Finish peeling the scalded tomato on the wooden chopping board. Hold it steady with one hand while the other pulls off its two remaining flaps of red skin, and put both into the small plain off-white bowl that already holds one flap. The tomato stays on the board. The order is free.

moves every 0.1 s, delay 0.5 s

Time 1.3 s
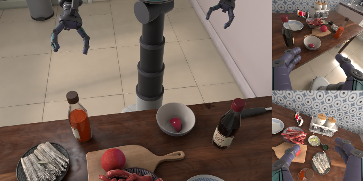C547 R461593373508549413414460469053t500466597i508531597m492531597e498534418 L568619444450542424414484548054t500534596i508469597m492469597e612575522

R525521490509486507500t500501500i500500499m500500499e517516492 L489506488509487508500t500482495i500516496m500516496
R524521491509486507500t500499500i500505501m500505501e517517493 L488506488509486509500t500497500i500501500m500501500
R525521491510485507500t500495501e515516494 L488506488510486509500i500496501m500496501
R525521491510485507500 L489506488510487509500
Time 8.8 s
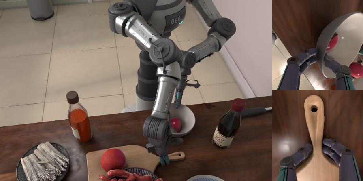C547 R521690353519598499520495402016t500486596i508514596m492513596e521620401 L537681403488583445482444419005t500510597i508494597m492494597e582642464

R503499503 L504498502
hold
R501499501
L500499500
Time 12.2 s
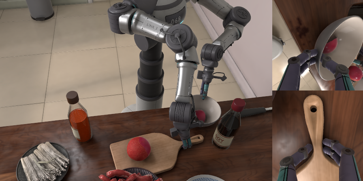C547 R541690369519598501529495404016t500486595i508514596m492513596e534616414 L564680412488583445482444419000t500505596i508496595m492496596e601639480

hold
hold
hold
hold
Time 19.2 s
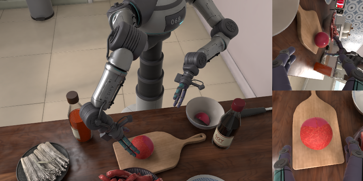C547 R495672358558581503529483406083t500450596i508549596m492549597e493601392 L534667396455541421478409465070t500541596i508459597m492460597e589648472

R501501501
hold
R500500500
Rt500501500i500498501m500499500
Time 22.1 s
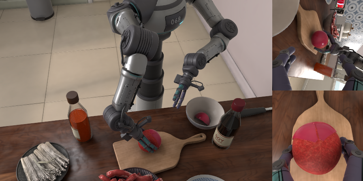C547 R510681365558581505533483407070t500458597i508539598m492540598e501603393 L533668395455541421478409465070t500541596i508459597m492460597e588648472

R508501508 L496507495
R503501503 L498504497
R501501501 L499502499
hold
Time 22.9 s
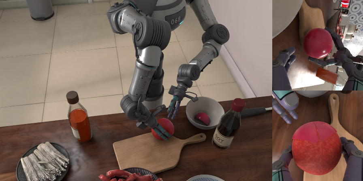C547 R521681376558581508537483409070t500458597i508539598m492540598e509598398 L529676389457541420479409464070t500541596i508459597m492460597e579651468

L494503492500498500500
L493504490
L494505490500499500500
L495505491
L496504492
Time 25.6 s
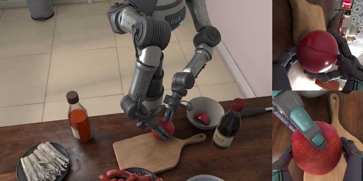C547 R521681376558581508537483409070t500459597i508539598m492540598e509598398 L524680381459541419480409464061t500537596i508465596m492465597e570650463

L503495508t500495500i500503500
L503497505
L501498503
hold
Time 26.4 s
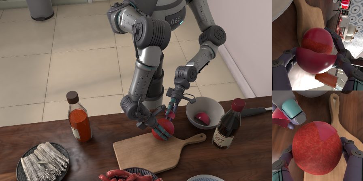C547 R521681376558581508537483409070t500459597i508540598m492540598e509598398 L527677387459541419480409464058t500536596i508467596m492467596e576652467

L505491506500500498500
L509487507501500496500
L514483506502501492500
L517482506502502489500e518480498
L520483504503502486500e517477498
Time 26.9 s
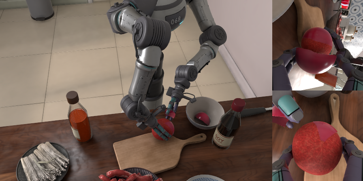C547 R521681376558581508537483409070t500459597i508540598m492540598e509598398 L527676387459541419480409464057t500536596i508467596m492467596e577652467

L523485503504502484500
L525490502504502484500
L526494502503502484500
L528496502503503483500
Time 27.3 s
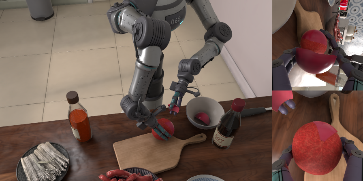C547 R521681376558581508537483409070t500459597i508540598m492540598e509598398 L531671390461545420474411463057t500536596i508467596m492467596e583648468

L528498503504503483500
L527501502504502483500
L525503501503502483500
L520508500503502483500
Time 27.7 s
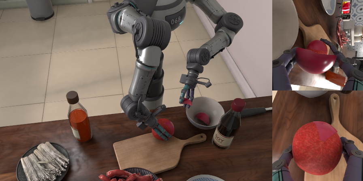C547 R521681376558581508537483409070t500459597i508540598m492540598e509598398 L541665392470557424453421459057t500536596i508467596m492467596e590637467

L514514500504502484500
L508519499503502486500
L503522498502502488500
L500521498502501492500
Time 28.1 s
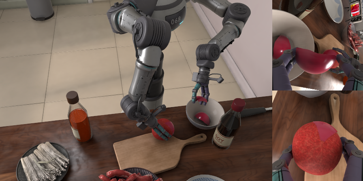C547 R521681376558581508537483409070t500459597i508540598m492540598e509598398 L554664393484567428433439458057t500536596i508467596m492467596e594628468

L499517499501500495500
L499511500
L500506500t500497500
Lt500499500i500501500m500501500
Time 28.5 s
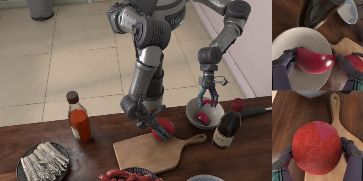C547 R521681376558581508537483409070t500459597i508540598m492540598e509598398 L561670393498573432420458457057t500536596i508467596m492467596e593626466

Lt500501500i500499500m500499500
hold
Li500499500m500499500
Lt500501500i500499500m500499500
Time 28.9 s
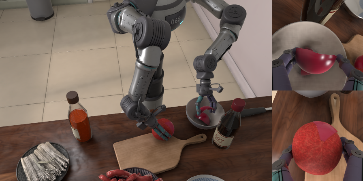C547 R521681376558581508537483409070t500459597i508540598m492540598e509598398 L561678392504574433416467457057t500536596i508467596m492467596e589629464

Lt500503500i500497500m500497500
Lt500506500i500492500m500493500
Lt500509500i500490500m500490500
Lt500506500m500493500
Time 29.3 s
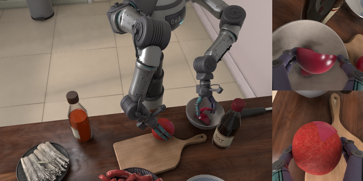C547 R521681376558581508537483409070t500459597i508540598m492540598e509598398 L561678392504574433416466457060t500537596i508466596m492466596e589629464

Lt500502500i500496500
hold
hold
Rt500506500i500494500m500494500
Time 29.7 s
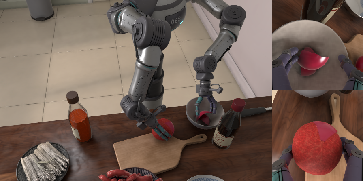C547 R521681376558581508537483409070t500459597i508540598m492540598e509598398 L561678392504574433416466457066t500540596i508463596m492462596e589629464

hold
hold
hold
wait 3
R500498500500499500500 L500496501
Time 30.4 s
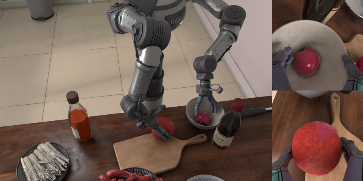C547 R521681376558581508537483409070t500458596i508539597m492539597e509598398 L561678392504574433416466457079t500545596i508455596m492456596e589629464

R500498500500497500500 L500491501
R500498500500492500500 L500484502
R500498500500488500500 L499477503
R500498500500485500500 L496476503500500503500
R501499499500482500500 L493478502499500506500t500498500i500503500m500503500e504493502
R501499499500482500500 L489484501498499509500t500497501i500503501m500503501e504501504
R501499499500482500500 L484491501498499513500t500492502i500506502m500506502
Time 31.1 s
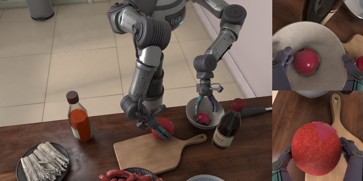C547 R521681376557581510539483410070t500458596i508539597m492539597e509598398 L561677392504574433416466458079t500545596i508455596m492456596e590628464

R500500499500482500500 L481496501497498516500t500498500i500502500m500502500
R500500499500482500500 L480499501497498517500t500498500i500503500m500503500
R501499499500482500500 L480500500497498517500t500496500i500505500m500505500
R502499500500482500500 L479501500496498517500t500501500i500499500m500499500
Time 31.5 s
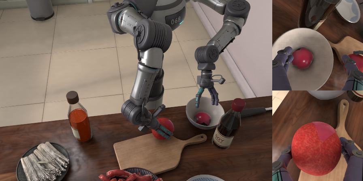C547 R521681376554581522559483421070t500458596i508539597m492539597e510601397 L559667393501574432418462458078t500545596i508456596m492456596e592623465

R501499500500482500500 L479501500496498517500t500502499
R501499499500482500500 L480502501497498518500
R501499499500482499500 L481505501497498518500
R501499500500482500500 L482507500496498517500
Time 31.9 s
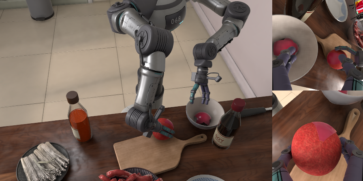C547 R521681376546581536578483440070t500458596i508539597m492539597e511605396 L551664393487570429429443457069t500540597i508460597m492461597e592627466

R501500500500484500500 L482510500496498516500
R501500499500486500500 L483512499497499516500
R501500500500491500500 L485513497498499513500
R500501500500496500500 L488513495498499510500
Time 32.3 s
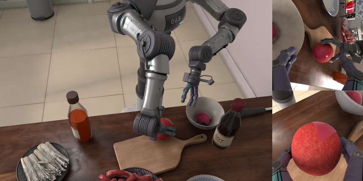C547 R521681375534581547592483464070t500458596i508539597m492539597e513609396 L542665393472560425449425459070t500541596i508460597m492460597e591635467

L490513493498499506500
L493512492
R500499501500500500500 L496508494
L497505497
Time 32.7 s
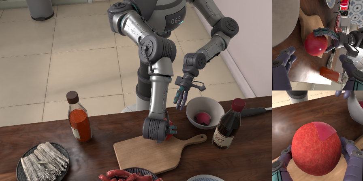C547 R522681375521581554598483487070t500458596i508539597m492539597e514613397 L534669393460547422471412462070t500541596i508459597m492460597e586646469

R500500500
L500500499
hold
hold
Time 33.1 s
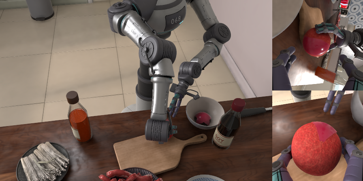C547 R522681375519581555598483491070t500458596i508539597m492539597e514614397 L530675390457541420480409464071t500541596i508459597m492460597e580651469

L498501498
L496502495
L495504491
L494505489
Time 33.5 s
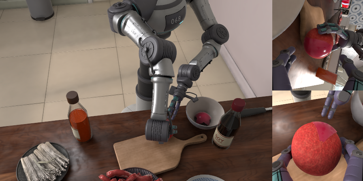C547 R522681375519581555598483491070t500458596i508539597m492539597e514614397 L529676389457541420480409464071t500541596i508459597m492460597e579651468

L494505490501500500500
L494504491
L496503492
L497503494
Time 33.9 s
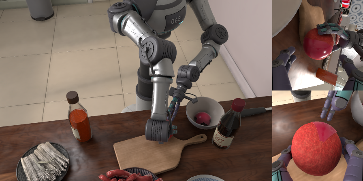C547 R522681375519581555598483491070t500458596i508539597m492539597e514614397 L528677387457541420480409464071t500541596i508459597m492460597e578651467

L497502497
L498501498
hold
hold
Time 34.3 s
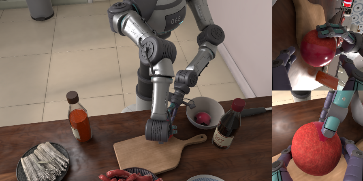C547 R522681375519581555598483491070t500458596i508539597m492539597e514614397 L526679383456542420480409463071t500541596i508459597m492460597e572649463

hold
Lt500495500i500502499m500502499
Lt500494500i500504499m500503499
Li500504500m500504500
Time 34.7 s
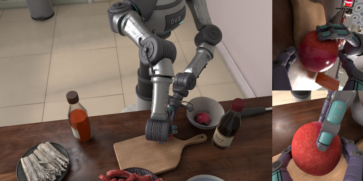C547 R522681375519581555598483491070t500458596i508539597m492539597e514614397 L524680381457542420480409463071t500541596i508459597m492460597e570648462

Li500505500m500505500
Lt500503500i500505500m500505500
Li500505500m500501500
Lt500496501i500502501m500502501
Lt500496501m500503501
Lt500495500i500503500m500504500
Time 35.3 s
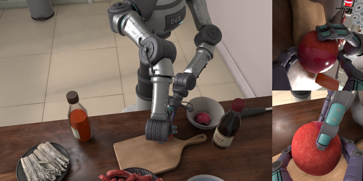C547 R522681375519581555598483491070t500458596i508539597m492539597e514614397 L524680381457542420480409463063t500537596i508463597m492463597e570648462

L501499501i500505500
L501499502m500504500
L501498504
L502497505
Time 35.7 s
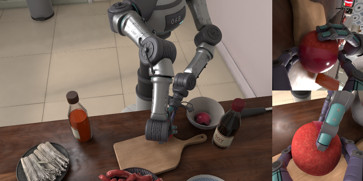C547 R522681375519581555598483491070t500458596i508539597m492539597e514614397 L524680381457542420480409463062t500538596i508465597m492464597e570648462

L504496506
L504495508
L505494510
L505494509
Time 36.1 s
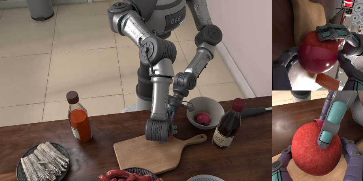C547 R522681375519581555598483491070t500458596i508539597m492539597e514614397 L525680381457542420480409463061t500537596i508465597m492465597e570648462

L504495506
L502497504
hold
hold
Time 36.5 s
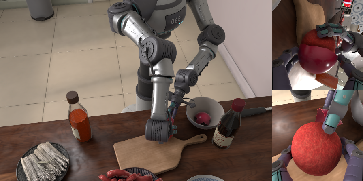C547 R522681375519581555598483491070t500458596i508539597m492539597e514614397 L526678384457542420480409463061t500538596i508465597m492466597e574649464

hold
L500498502
L502495504
R500498500500501500500 L505491505500500498500
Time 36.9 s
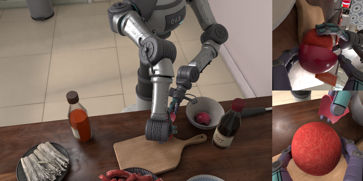C547 R522681375519581555598483491070t500458596i508539597m492539597e514614397 L528676387457542420480409463061t500538596i508465597m492466597e577650466

R499498499500502500500 L508486506500501496500
R497498497500507500500e493496497 L513482506501501493500
R495498495500512500500 L516481506502501489500
R494498493500515500500 L519482505503502486500e517475498
R493499492500516500500 L522483504503502484500
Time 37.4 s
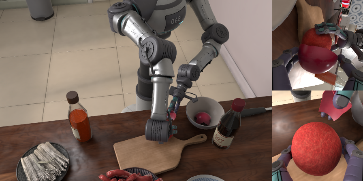C547 R522681375519581555598483491070t500458596i508539597m492539597e514614397 L529675388457542420479409463061t500538596i508465597m492466597e578650467

R492499492500517500500 L524487503503502483500
R493499492499518500500 L525492503503502483500
R493499492499518500500 L528496503503502483500
R493499492500517500500 L529499503503502483500
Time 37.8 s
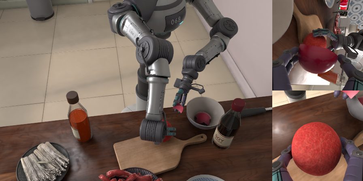C547 R520681373526581552596483478070t500458596i508539597m492539597e512612396 L535668390462549422467414462061t500538596i508465597m492466597e585644467

R493499492500517500500 L527501502504502483500
R493499492500518500500 L525503502504502483500
R492499492500518500500 L520508501503501483500
R493499493500517500500 L514513500503501484500
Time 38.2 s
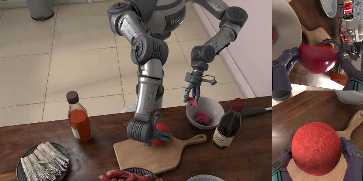C547 R518681369539581543587483454070t500458596i508539597m492539597e508611394 L546663392474562426445427459061t500538596i508465597m492466597e591632466

R493499492500517500500 L508519499503502485500
R493499492500517500500 L503522498502502488500
R494500493500516500500 L500521499501501492500
R495500495500513500500 L500517499501500495500
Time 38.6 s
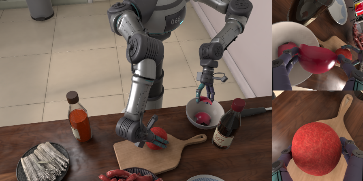C547 R515681366549581531571483432070t500458596i508539597m492539597e505609393 L558664393489571430427446457061t500538596i508465597m492466597e594623467

R497500497500508500500 L499511500
R498501498499504500500t500505501i500497501m500496501 L500506500t500497501i500503500m500501500
Rt500502500i500499500m500499500 L500502500t500499500i500501500
Rt500499500i500501500m500501500 Lt500501500i500499500m500499500
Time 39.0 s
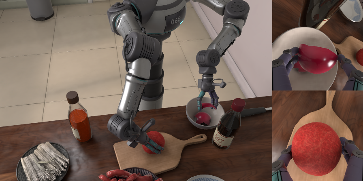C547 R512681362556581517551483416070t500458596i508539597m492539597e502608392 L561673392502574433417464458061t500538596i508465597m492466597e591624465

hold
Rt500499500i500501500m500501500 Lt500501500i500499500m500499500
Rt500499500i500501500m500501500 Lt500501500i500498500m500498500
Rt500497500i500503500m500503500 Lt500503500i500496500m500497500
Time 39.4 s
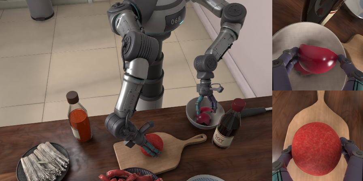C547 R511681360557581511541483411070t500458596i508539597m492540597e501607392 L561677392504574433416467457061t500538596i508465597m492466597e589627464

Rt500494500i500506500m500506500 Lt500506500i500493500m500492500
Ri500507500m500507500 Li500493500m500492500
Ri500505500 Li500495500
hold
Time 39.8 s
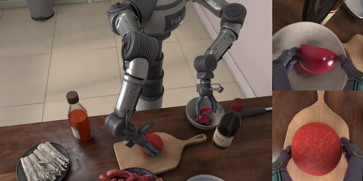C547 R511681360557581511542482411074t500456596i508541597m492541597e501607392 L561677392504574433416467457064t500539596i508464597m492465597e589627464

hold
hold
hold
hold
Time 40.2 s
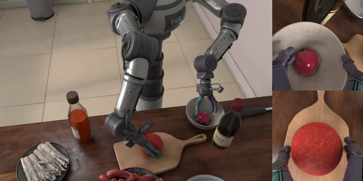C547 R511681360557581511542482411083t500450595i508548597m492549597e501607392 L561677392504574433416467457078t500545596i508456597m492456597e589627464

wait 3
R499497500 L500497501t500495500i500503500m500503500
R497493500e495493500 L500492502t500491500i500507500m500507500
R495486500 L500485502t500489500i500510500m500509500e504494502
R493480499 L500480503t500490500i500511500m500510500
R494478499 L500479505500499501500t500493500i500511500m500511500
R498478500500501502500t500503501i500499500m500498500 L501480507501497504500t500495500i500511500m500511500
R507482503500502504500t500507501i500495500m500495500 L502487511503493507500t500496500i500511500m500511500
R517487505500503506500t500509501i500492500m500492500 L503494515504491509500t500495500i500505500m500505500
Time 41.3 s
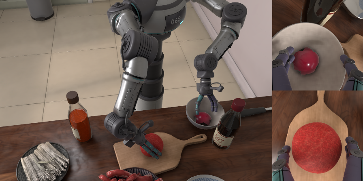C547 R510680360557581511542482411083t500450595i508549597m492549597e500606392 L561676392504574433416467457071t500541596i508459597m492459597e590626464

R525492507499503508500t500511500i500490500m500490500 L504499517504490511500t500493500i500505500m500505500
R531496508499503509500t500510499i500490499m500490499 L505502518504488512500t500492500
R534499509500504509500t500507499i500490499m500489499 L505504518505488513500t500499500i500505499m500506499
R535502509500504509500t500505500i500490500m500489500 L504504518505488513500t500499500i500501500m500501500
